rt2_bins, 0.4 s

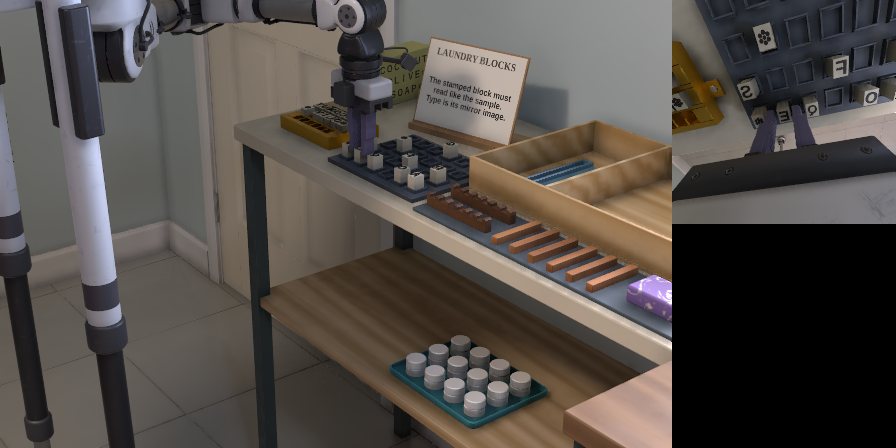R 632 -119 41, -1 -1 -100, -8 -100 1, 23. Base. Camera -502 -1459 690, 57 71 -41, 77 -63 -2

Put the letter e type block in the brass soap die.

0 128 128 128 128 128 128 255 128 128 128
